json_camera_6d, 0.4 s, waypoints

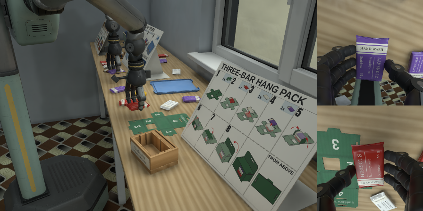R -85 -10 1075, 0 90 43, -44 -39 81, 45, tips 0 -32 145, 23 30 146, 0 30 146, -23 30 146. L -233 -197 1454, 0 91 42, 48 37 -80, 45, tips 0 32 145, 23 -30 147, 0 -30 146, -23 -30 146. Base. Camera 515, 0 -90 -43
{"right": {"position": [-0.085, -0.010, 1.075], "rotation": [-0.897, 0.195, -0.396, -0.442, -0.388, 0.809], "gripper": 0.045, "thumb": [0.000, -0.032, 0.145], "index": [0.023, 0.030, 0.146], "middle": [0.000, 0.030, 0.146], "ring": [-0.023, 0.030, 0.146]}, "left": {"position": [-0.233, -0.197, 1.454], "rotation": [0.880, -0.198, 0.432, 0.476, 0.368, -0.799], "gripper": 0.045, "thumb": [0.000, 0.032, 0.145], "index": [0.023, -0.030, 0.147], "middle": [0.000, -0.030, 0.146], "ring": [-0.023, -0.030, 0.146]}, "base": [0.000, 0.000, 0.000]}

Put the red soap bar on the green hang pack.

{"right": {"position": [-0.038, 0.003, 1.046], "rotation": [-0.491, 0.374, -0.786, -0.871, -0.207, 0.446], "gripper": 0.030, "thumb": [0.000, -0.017, 0.141], "index": [0.023, 0.021, 0.144], "middle": [0.000, 0.021, 0.144], "ring": [-0.023, 0.021, 0.144]}, "left": {"position": [-0.238, -0.214, 1.471], "rotation": [0.462, -0.376, 0.803, 0.887, 0.192, -0.420], "gripper": 0.030, "thumb": [0.000, 0.016, 0.141], "index": [0.023, -0.021, 0.145], "middle": [0.000, -0.022, 0.145], "ring": [-0.023, -0.021, 0.145]}, "base": [0.000, 0.000, 0.000]}
